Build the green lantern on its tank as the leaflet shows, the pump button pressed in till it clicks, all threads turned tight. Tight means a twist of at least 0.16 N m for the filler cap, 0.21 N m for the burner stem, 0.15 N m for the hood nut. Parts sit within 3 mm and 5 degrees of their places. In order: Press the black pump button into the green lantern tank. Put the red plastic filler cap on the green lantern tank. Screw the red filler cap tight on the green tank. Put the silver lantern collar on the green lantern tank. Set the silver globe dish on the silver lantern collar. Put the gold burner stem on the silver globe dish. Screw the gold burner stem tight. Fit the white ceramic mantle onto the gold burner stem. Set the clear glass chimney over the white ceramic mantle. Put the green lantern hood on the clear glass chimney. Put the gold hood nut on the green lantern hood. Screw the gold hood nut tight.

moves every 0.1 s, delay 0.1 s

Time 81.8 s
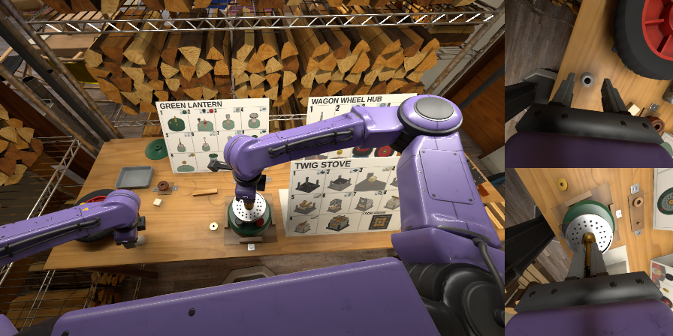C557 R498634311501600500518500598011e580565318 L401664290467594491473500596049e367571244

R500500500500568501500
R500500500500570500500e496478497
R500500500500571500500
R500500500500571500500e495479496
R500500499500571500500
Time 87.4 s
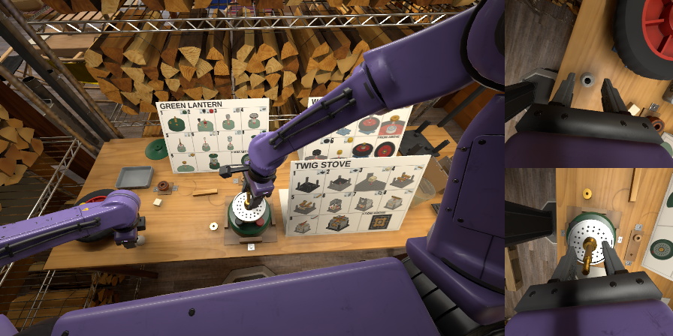C557 R498635311477597489458501591047e556515292 L401664290467594491473500596049e367571244

R500501502491442510500
R500503501491441507500
R499505501491440505500e493546531
R498508500492444503500
R498511500495451501500
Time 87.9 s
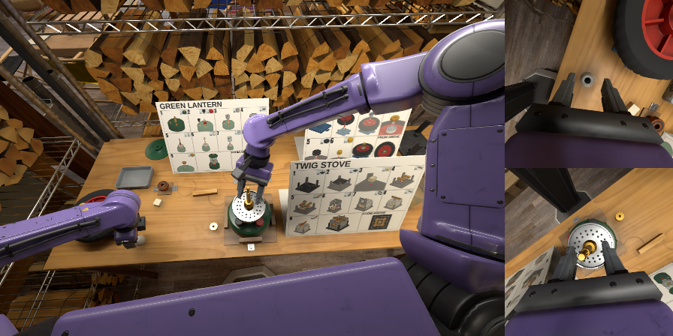C557 R498636312489591459404500526047e569535310 L401664290467594491474500596049e367571244

R499514499498464500500
R500517499500479499500
R501518499500491500500
R501518500500497500500e495513505
R501515500
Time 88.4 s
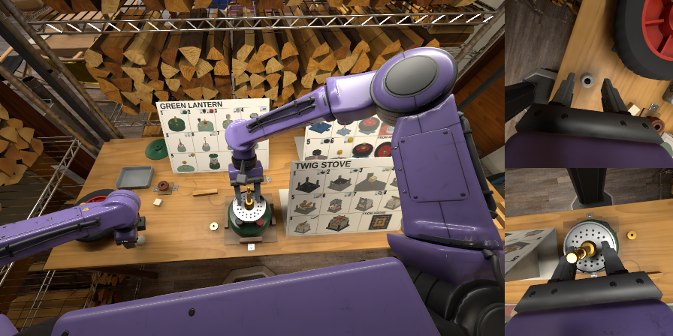C557 R498642312507589455401500485047e560545315 L401664290467594491474500596049e368571244

R500511500
R500507500
hold
hold
R500500500
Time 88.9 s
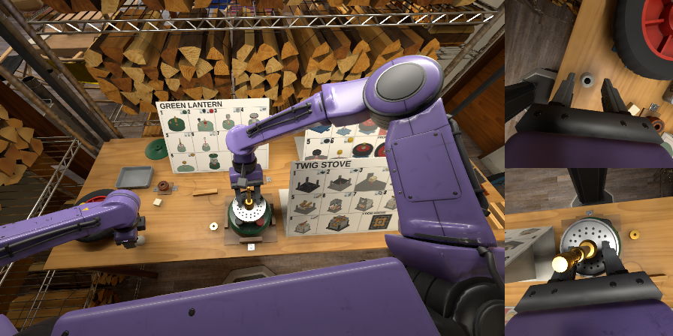C557 R498646312507589455401500484047e559548317 L401664290467594491473500596049e368571244

hold
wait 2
R500500500500500500460
R500500500500500500460
R500500500500500500460
R500500500500500500490
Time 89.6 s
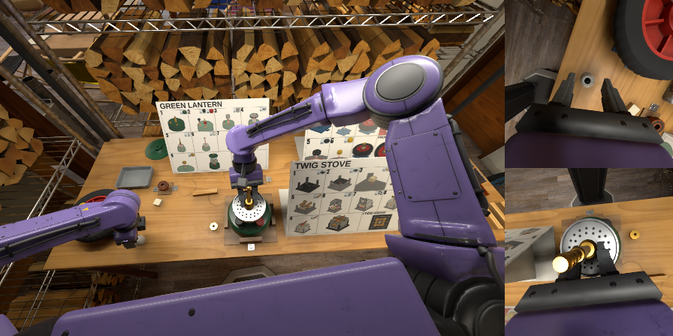C557 R498646312507589455401500484031e559548317 L401664290467594491473500596049e367571244

R500500500500501500490
R500501500500503500490
R500502500500507500500
R500502500500513500500
R500503500500518500500
R500503500500521500500
R500503499500522500500e515497499
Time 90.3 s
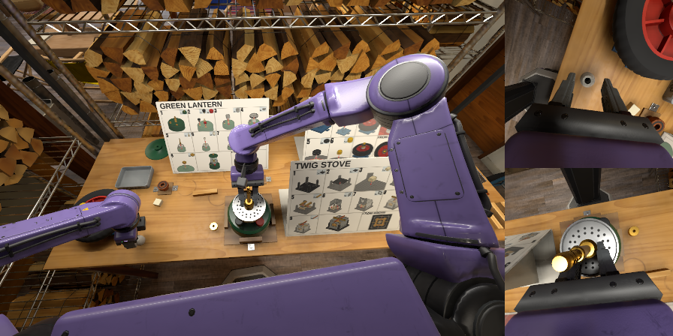C557 R498646312502589455400500495031e561547316 L401664290467594491473500596049e367571244

R500503500500522500500
R500503500500522500500
R500503500500521500500
R500503500500519500500
R500502500500515500500
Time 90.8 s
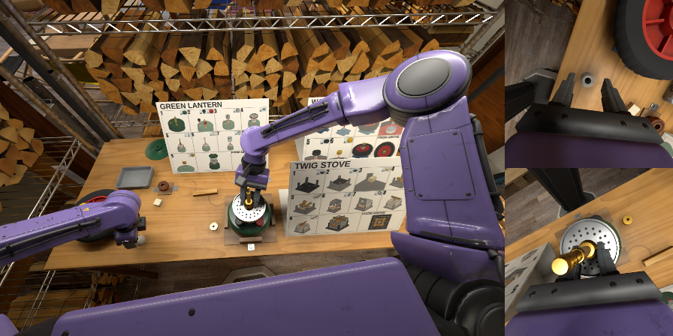C557 R498647312489589456403500525032e566545316 L401664290467594491474500596049e367571244

R500502500500511500500
R500502500500507500500
hold
hold
hold
